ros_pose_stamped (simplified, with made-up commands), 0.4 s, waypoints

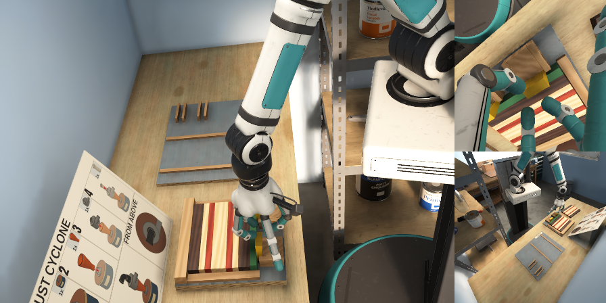R 366 300 112, 0 0 -100, 97 25 0, 28, tips 0 -22 139, 106 -34 136, 13 18 141, -15 16 140, -107 -35 134. Base. Camera 116 982 985, 30 -69 -66, -95 -28 -14
pose: {position: {x: 0.3664, y: 0.3003, z: 0.1124}, orientation: {x: -0.613, y: -0.790, z: -0.003, w: 0.000}}
gripper: {position: 0.0283}
thumb: {thumb_x: 0.0000, thumb_y: -0.0224, thumb_z: 0.1395}
index: {index_x: 0.1056, index_y: -0.0344, index_z: 0.1357}
middle: {middle_x: 0.0132, middle_y: 0.0178, middle_z: 0.1406}
ring: {ring_x: -0.0153, ring_y: 0.0156, ring_z: 0.1396}
little: {little_x: -0.1072, little_y: -0.0347, little_z: 0.1341}
base: {forward: 0.0000, left: 0.0000, turn_left: 0.000}

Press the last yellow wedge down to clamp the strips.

pose: {position: {x: 0.3291, y: 0.2830, z: 0.1654}, orientation: {x: -0.613, y: -0.790, z: -0.002, w: 0.000}}
gripper: {position: 0.0728}
thumb: {thumb_x: 0.0000, thumb_y: -0.0445, thumb_z: 0.1449}
index: {index_x: 0.1125, index_y: -0.0371, index_z: 0.1292}
middle: {middle_x: 0.0264, middle_y: 0.0364, middle_z: 0.1453}
ring: {ring_x: -0.0266, ring_y: 0.0346, ring_z: 0.1452}
little: {little_x: -0.1127, little_y: -0.0366, little_z: 0.1292}
base: {forward: 0.0000, left: -0.0002, turn_left: 0.000}
